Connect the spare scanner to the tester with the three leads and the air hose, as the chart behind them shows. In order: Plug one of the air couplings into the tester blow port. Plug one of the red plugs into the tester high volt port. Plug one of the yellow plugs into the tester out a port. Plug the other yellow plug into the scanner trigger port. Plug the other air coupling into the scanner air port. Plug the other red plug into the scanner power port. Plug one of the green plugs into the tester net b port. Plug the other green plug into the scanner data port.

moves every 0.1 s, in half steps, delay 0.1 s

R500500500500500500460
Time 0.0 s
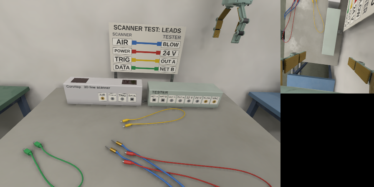C529 R613526447500600500497500600176e603409334

R486508492500500500460
R465520476500502500460
R439532458500504500500
R419542445500506500460
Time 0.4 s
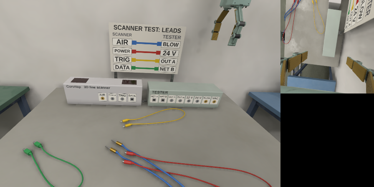C529 R608529444500600500499500600159e602408333

R408548439500508500460
R406550435500510500460
R408548436499510502460
R408548436499510502460
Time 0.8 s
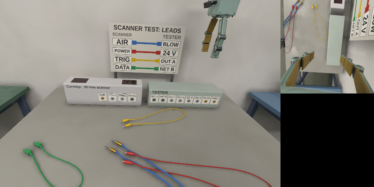C529 R589540431501600501505499600112e593403325

R407550438499510502460
R408548436499512502460
R408550436498512503464
R408552436496512502500
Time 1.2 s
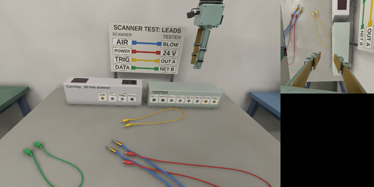C529 R569551417501600501514498599054e583399320

R407550438496512502500
R407550438498512503500
R408550436498514503500
R408550436498514503500
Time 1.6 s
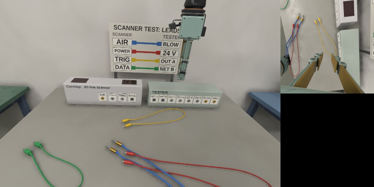C529 R549562403502600501523499597040e572399318

R407550438498514503500
R407550438500512504500
R405552437500512504500
R408552436498512503500
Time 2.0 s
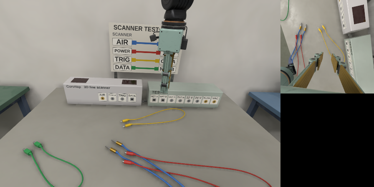C529 R529573390502600501533498594040e560401316

R407550438498512503500
R407550438498512503500
R405552437498510503500
R405552437500510504500
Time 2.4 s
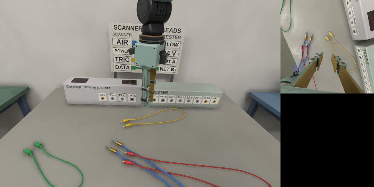C529 R506585375502600501542498591040e542406315

R409554437499510506500
R408556439497508505500
R416562446498506503500
R424568451498506503500
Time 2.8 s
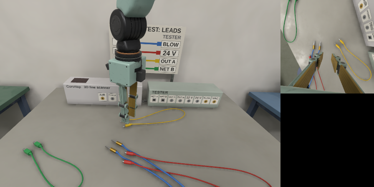C529 R489596363502600501548499588040e530411313

R447564465
R468550483
R488530493
R496512500
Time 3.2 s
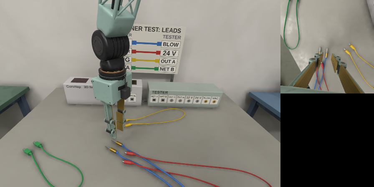C529 R479608356502600500550499587040e516420315

hold
hold
R500500500501500503488
R501504498
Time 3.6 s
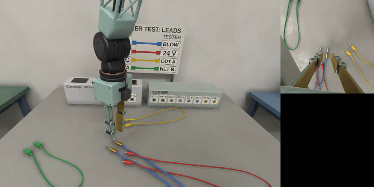C529 R479609356500600500550500587040e516420315

R504506498500500500500
R506510499
R507510497
R507508497
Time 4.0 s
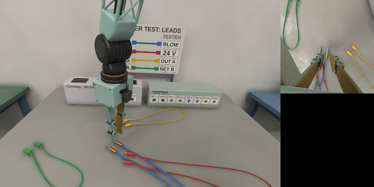C529 R480610356500600500550500587028e516420316

R507508497
R505508496
R505510496
R505510496
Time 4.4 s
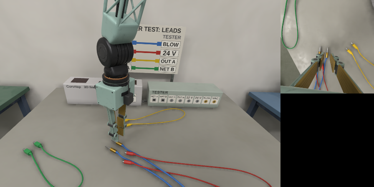C529 R481612355500600500550500587028e516422317

R506510499
R506508499
R507508497
R508510495500498500500
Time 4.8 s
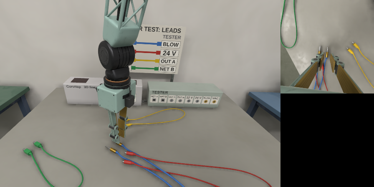C529 R482614355500600500550500587028e516422318

R507510497
R507510497
R505510496
R505510496
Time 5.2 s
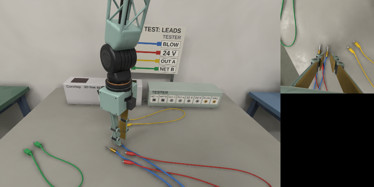C529 R484617354500600500549500587028e515424319

R503510499
R502510501
R499510502
R500508500
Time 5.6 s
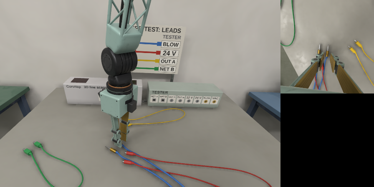C529 R484619353500600500549500587028e514425320

R500508500
R500510500
R500512500
R500510500
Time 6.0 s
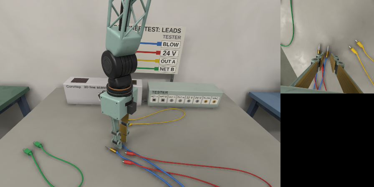C529 R484621353500600500549500587028e514426321

R500510500
R500510500
R500510500
R500510500
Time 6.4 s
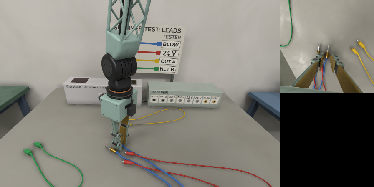C529 R484623353500600500549500587028e512428322

R500500500
hold
hold
hold
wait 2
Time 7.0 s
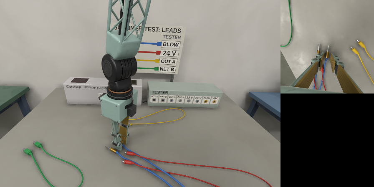C529 R484623353500600500549500587028e512428322

R500498500500500500472
R500496500
hold
hold
hold
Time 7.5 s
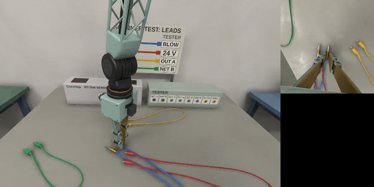C529 R484622353500600500549500587013e513428322

hold
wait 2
R508482517500504500500
R519466538500508500500
R536468564500518500500
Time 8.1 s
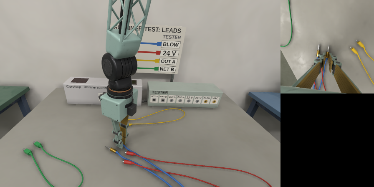C529 R485621355500600500550500587012e514427322

R546482585500530500500
R559490595500540500500
R567488590501544498500
R578490579503548499500
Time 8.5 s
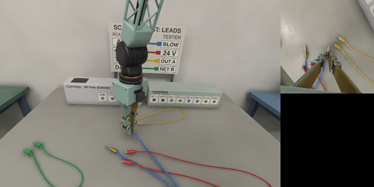C529 R494616371499600499566501575012e525426329

R590492564504552498500
R600492552504552498500
R604492541502552497500
R608492531502550497500
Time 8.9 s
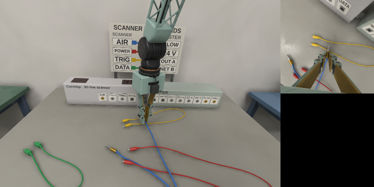C529 R516614386498600499591502541012e543424339

R609494525502546497500
R611494519500538496500
R610494516500532496500
R610494516500520496500
